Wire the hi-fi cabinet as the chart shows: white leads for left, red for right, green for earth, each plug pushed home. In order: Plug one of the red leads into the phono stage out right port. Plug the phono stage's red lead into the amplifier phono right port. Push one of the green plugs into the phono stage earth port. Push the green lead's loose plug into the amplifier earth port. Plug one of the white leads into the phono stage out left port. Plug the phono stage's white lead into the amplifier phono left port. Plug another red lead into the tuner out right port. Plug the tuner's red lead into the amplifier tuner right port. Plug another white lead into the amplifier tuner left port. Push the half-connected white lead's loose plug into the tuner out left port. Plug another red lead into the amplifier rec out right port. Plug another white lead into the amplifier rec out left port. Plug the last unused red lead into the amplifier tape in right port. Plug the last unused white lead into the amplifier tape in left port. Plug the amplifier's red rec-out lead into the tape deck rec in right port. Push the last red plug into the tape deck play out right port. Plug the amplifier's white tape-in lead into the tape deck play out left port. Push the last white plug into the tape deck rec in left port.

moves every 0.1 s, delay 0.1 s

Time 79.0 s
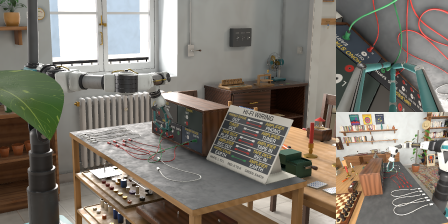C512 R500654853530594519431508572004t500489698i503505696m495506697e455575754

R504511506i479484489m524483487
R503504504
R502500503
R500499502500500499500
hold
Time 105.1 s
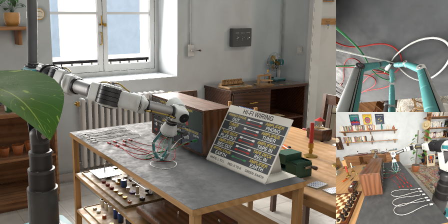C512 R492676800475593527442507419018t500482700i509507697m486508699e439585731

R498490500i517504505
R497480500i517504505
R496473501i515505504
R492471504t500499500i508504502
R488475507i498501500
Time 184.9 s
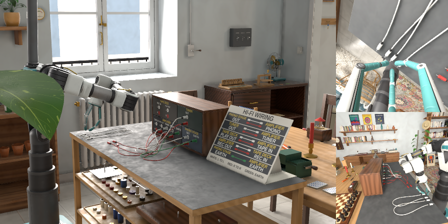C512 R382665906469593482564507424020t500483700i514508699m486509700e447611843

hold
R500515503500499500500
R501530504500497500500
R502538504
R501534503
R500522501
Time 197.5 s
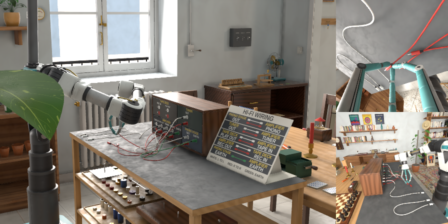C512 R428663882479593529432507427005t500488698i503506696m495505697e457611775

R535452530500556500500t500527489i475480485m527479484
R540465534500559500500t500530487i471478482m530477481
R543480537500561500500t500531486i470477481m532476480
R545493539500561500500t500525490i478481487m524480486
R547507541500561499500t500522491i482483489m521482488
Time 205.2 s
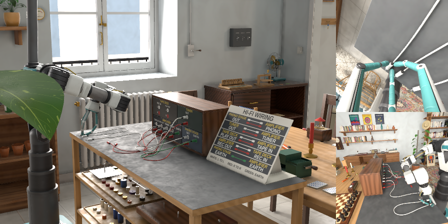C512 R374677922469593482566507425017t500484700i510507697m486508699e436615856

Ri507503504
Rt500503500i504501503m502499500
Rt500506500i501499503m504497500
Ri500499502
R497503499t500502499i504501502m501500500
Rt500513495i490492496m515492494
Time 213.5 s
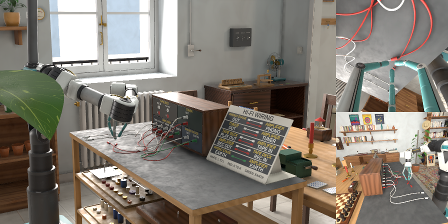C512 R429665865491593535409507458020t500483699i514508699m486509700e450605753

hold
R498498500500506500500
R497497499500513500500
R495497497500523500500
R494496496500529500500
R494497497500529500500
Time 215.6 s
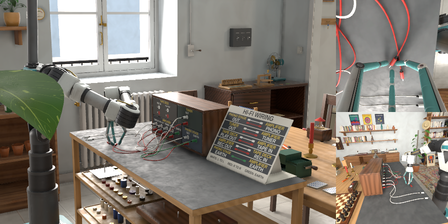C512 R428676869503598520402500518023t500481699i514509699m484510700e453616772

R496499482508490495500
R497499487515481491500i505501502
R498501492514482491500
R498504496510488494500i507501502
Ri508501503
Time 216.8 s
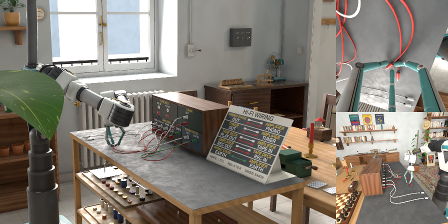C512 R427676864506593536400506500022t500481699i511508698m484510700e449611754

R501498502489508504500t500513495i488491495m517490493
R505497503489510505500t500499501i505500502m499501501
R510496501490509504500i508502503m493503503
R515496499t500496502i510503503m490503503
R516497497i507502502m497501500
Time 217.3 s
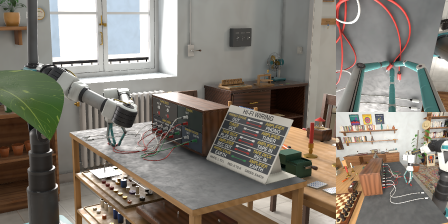C512 R429676864504597524400502510018t500483700i512508699m487508699e451613761

R512499497503497498500i506501502
R505501497507493496500m501500500
R500505497510491495500t500501500
R498508497511491495500
R499508497509493496500i504498501
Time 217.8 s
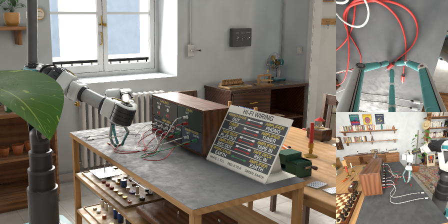C512 R433676863505595531400505503021t500483700i514510699m485508700e449610754

hold
hold
Ri509499504
Ri510499505
Ri511499505
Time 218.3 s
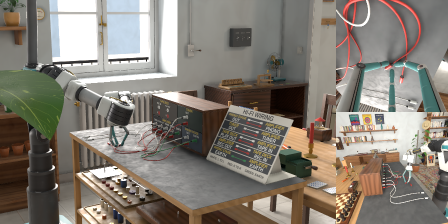C512 R433677862506593536400506500018t500484700i510508697m485508700e447609750

Ri513500506
hold
Ri515501506
Ri516501506
Ri517502506
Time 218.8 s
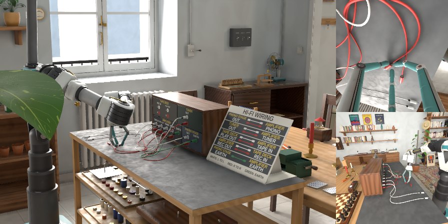C512 R433676862506593536400507500018t500483700i510507698m485508700e447608750

Ri518502506
hold
Ri519502506
Ri520503506
Rt500506500i503498503m504497500
Ri499498501
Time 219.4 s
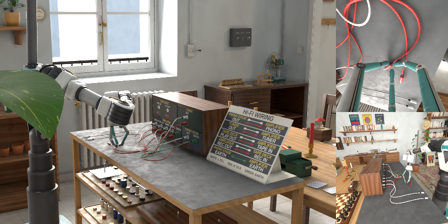C512 R433676862506593536400507500018t500483700i511507699m485508700e447608750

Rt500501500i499498501m505498500
Rt500507498i496496499m507496498
Rt500520492i482487492m522488490
R498503502t500531487i471481484m533481482
R498500501t500529487i473480484m531480482
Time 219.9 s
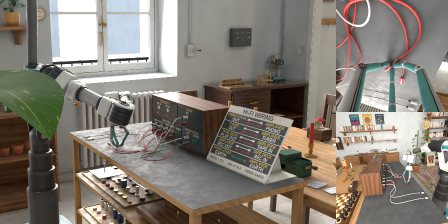C512 R433677862506593536400507500007t500488699i504506697m492506699e447609750

R497494501t500527489i476481486m529481484
R498485503500502500500t500526489
R500473506500505500500t500524490i480483488m526482486
R505461512500512500500t500517494i487487493m519487491
R514450523500521500500e518496535
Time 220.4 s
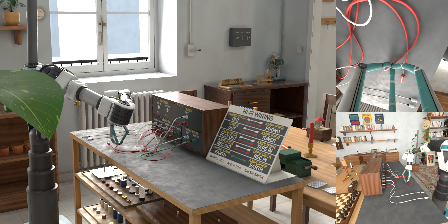C512 R433674863507593536400507502004t500490698i501506696m493507698e448608751

R524444536499528500500e526497554
R533442547499534499500e529498572
R539446555499536499500
R545451559500536499500t500517494i488487493m518487491
R550457561500535499500
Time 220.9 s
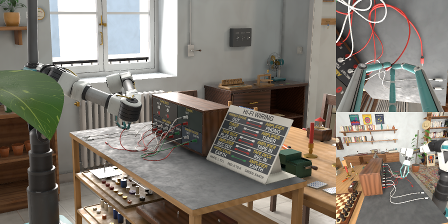C512 R446652878520593529409507541005t500490699i501506697m493507698e459607780

R554465561500533499500e512481574
R554474557500528499500t500519493i485486492m520486490e509473562
R550483548500521499500t500521492i483485490m523484488e506474547
R542490536500513499500t500523490i480483488m525483486
R531495524t500523491
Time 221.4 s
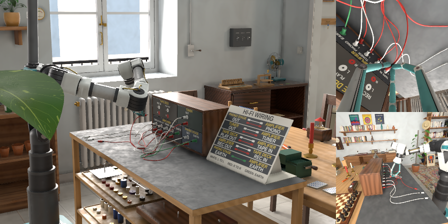C512 R465641899529594519430507571005t500490699i501506697m493507698e462601802

R521498515501503499500t500520492i483485490m522485488
R513499509t500517494i487487493m519487491
hold
R503499503
hold
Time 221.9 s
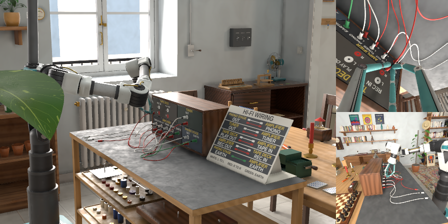C512 R475640905531593518435507576005t500490698i501506697m493507698e462598808

hold
hold
hold
R503499502498499503500t500517494i488488493m518487491
R508499504496499505500
R512498506496499505500
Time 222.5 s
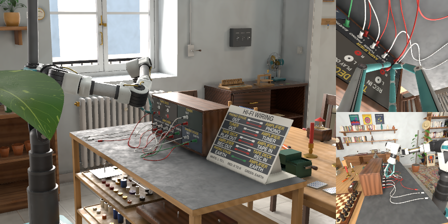C512 R476641906530594517434507575005t500490699i501506697m493507698e462598809

R512498507
R511498507
R511498507
R512498508
R514499509t500519493i484486491m520485490
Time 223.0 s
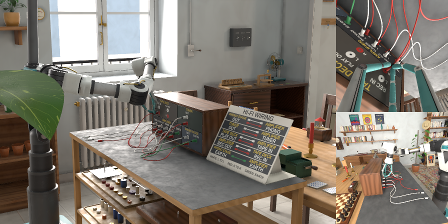C512 R480640908526596514434507575005t500490699i502506697m493507698e462596812

R512499507501500499500t500521492i480484489m522484488
Rt500522491i477482487m524482486
Rt500522491
hold
R504499503t500523491i474481486m524481485
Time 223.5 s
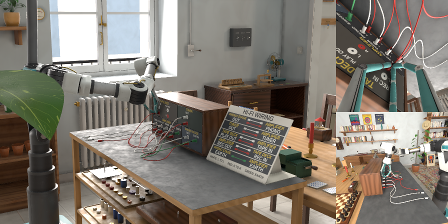C512 R482640909526596514433507574004t500491698i504507697m496507698e462596813

Ri472481484m524480485
Rt500517494i479485489m518485490
R500499501t500506498i492495497m506495497
R497498499t500499500i501500500m499500500
R494494497t500498500m498501500
R490489496500499500500t500497500i500500499m498502500
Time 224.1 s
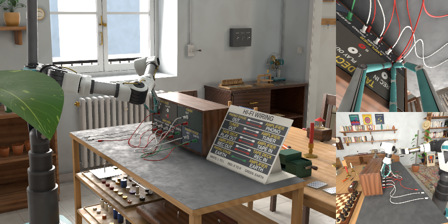C512 R483640909526595515434507574005t500492697i507508699m497507698e462596813

R484482492500496500500t500497500i501500500m498502500
R477478489500490500500t500496501i504501501m494502501
R466476484500477499500t500496501i506501501m493500501
R456476480500463499500t500496502m494500501
R448480477501451499500i503500501m496499501
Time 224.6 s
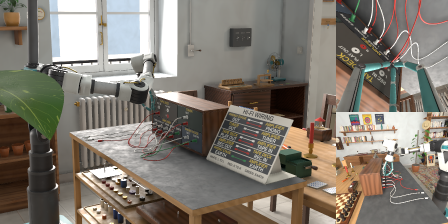C512 R477634906525595518427507568014t500486698i511508699m490509699e463594810

R444486477501443500500
R442493478501440500500i501500500
R443500480501438500500m499500500
R443506482501438500500t500499500
R444510484501438501500
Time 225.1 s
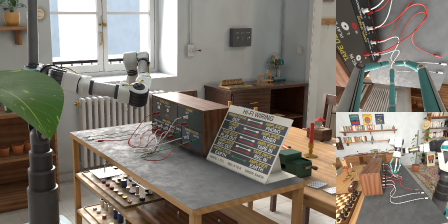C512 R452630898505595532401508493020t500484699i514509699m486508700e463597794

R445515486501438501500
R446519488501438502500
R447524489501437502500
R447528490501437502500
R447533491501437502500
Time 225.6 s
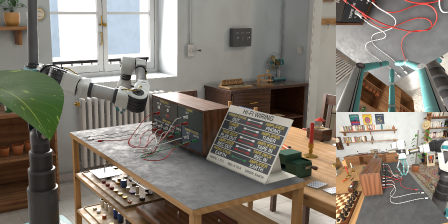C512 R432636892481594527432507427021t500483700i514509699m486508699e462602793

R449538492501439502500
R453542494500443502500
R459544495500450502500
R468543496500463501500
R476541497500477500500
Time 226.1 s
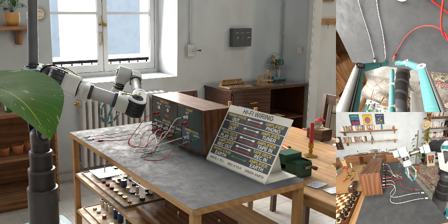C512 R412651888465593504505507400021t500483700i514509699m486508699e459611804

R484533497
R490525498
R494516499
R495510499
hold
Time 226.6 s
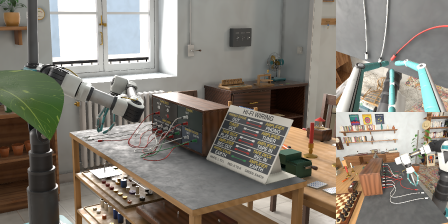C512 R406664886464593497525507403021t500483700i514509699m486508699e456617806

hold
R498500500500500500500
R499499500
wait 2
R500515502500494500500
R501530504500488500500
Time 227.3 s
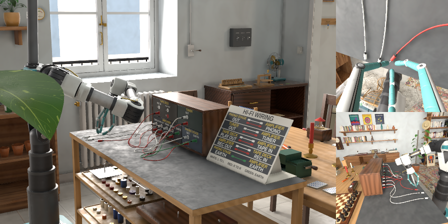C512 R405665886464593497525507403021t500483700i514509699m486508699e456618806

R500537504500488500500
R500533504
R499522501
hold
hold
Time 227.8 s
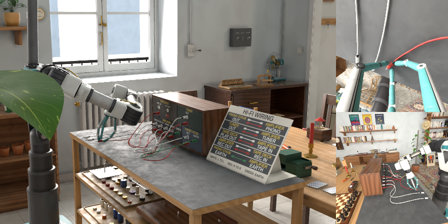C512 R406676887464593493536507407019t500483700i512508698m486508699e454622807

Ri505501503
Ri507502504
Ri508502504
Ri510503505
Ri511503505
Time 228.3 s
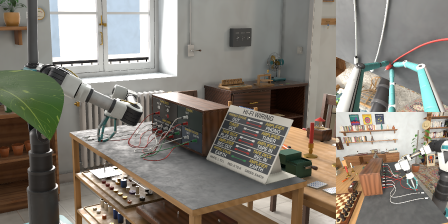C512 R406677887465593493536507407017t500483700i509507697m486508699e454622807

Rt500504500i505500504m503498500
Rt500505500i502499503m504498500
Rt500505500i501499502m504498500
Rt500503499i502499501m503498499
Rt500516494i487490495m518490492
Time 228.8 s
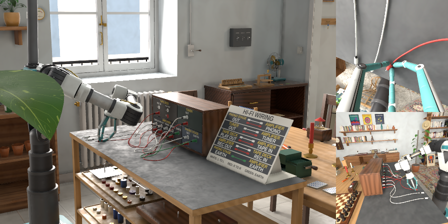C512 R406677887465593493536507407011t500486700i507506697m489506700e454622807

Rt500528488i473482486m532481483
R497500500t500534484i466478480m535478479
R497494500i467477480m530477481
R498487499500502500500t500532485
R500478499500507500500t500530486i470476480m529476481
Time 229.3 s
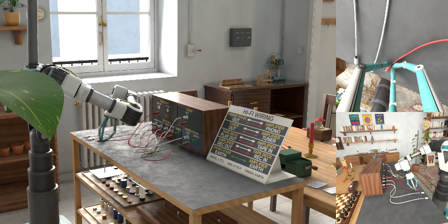C512 R406677887465593493536507407004t500489698i504506696m496506697e454622807

R505470497500516500500t500523491i479481488m520481488
R514463494500531500500t500522491i481482488m518482489
R523460490500544500500
R531459487500554500500m518482489
R537461485500560500500
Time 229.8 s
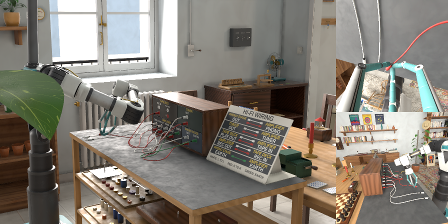C512 R411664886465593506503507400005t500488698i504505696m495505697e457617796

R542464485500562501500
R546467485500563501500t500524490i480481488m518481489
R548470486500563500500t500527488i476478485m522478486
R550473487500563500500t500531486i473476482m526476483
R552475488500564500500t500533485i471475480m528475481
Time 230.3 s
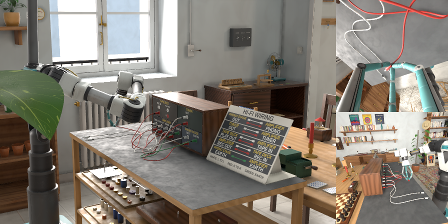C512 R427652882478593529434507426004t500488698i504505696m495505697e458611778

R554477490500564500500
R556479492500564500500t500532485
R559481494500564500500m528475482
R562482497500564499500
R564485500500563499500t500528488i478478485m522478486
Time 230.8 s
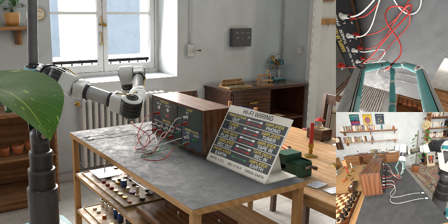C512 R451644879507593535400507502004t500488698i503504696m495505697e458604770

R563488504500559499500t500523491i483480489m516481490
R561492508500551499500t500528488i479478485m520479487
R554495510500536499500t500533485i475476482m524477484
R545498511500522499500t500535484i473475481m527476483
R533500510t500533485
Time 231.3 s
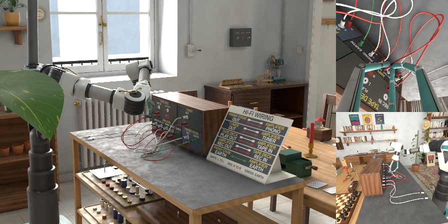C512 R478640879529593521428507569004t500487698i503504696m494504697e461602781

R523500508t500528488i479477485m521478486
R514500507t500523491i485480490m514482491
R508499505t500524491
Rt500527489
Ri485480489
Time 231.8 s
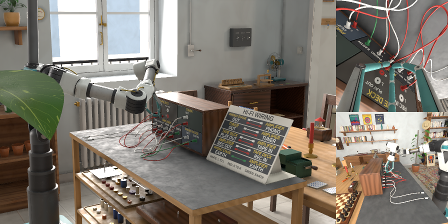C512 R488641883531593518435507576004t500487698i503504696m494504698e462601786

hold
R499498500
Rt500528488i486479489m513482491
hold
R500499501499499501500
R503499504497497503500
R507499506495495504500
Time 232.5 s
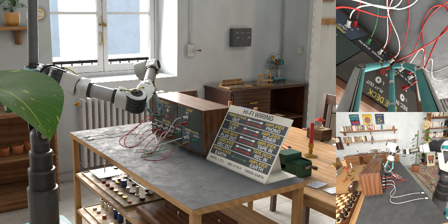C512 R488640883531593518435508575004t500487698i503504696m494504698e462601786

R510499508496495504500m512482492
R511499507
R511498507
R511498507t500529488i487478489
R512498508500500499500
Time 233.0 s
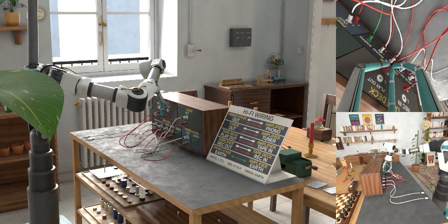C512 R492641885526595515430507571004t500487698i503504696m494504698e462600791

R513498508t500530487i484476487m514481490
R511499507t500532486i479474484m518478488
Ri468480481m533480479
Rt500532486i467479480m533479479
hold
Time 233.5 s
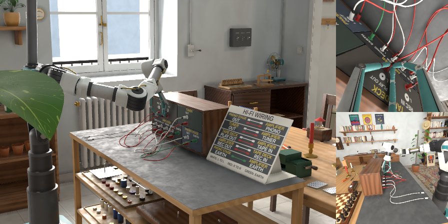C512 R494641886526596514431508572004t500488698i505505696m497505697e463600793

hold
hold
hold
hold
R502498503
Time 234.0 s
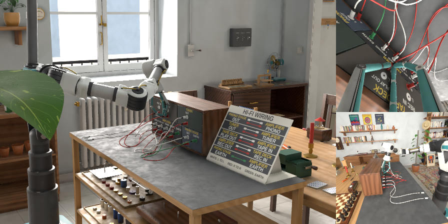C512 R496641887526595515431508572004t500491696i506507697m498507697e463599793

hold
R501499502501500498500
R500499501502500496500
R501500502503500495500
R503500502
R504500503502500496500
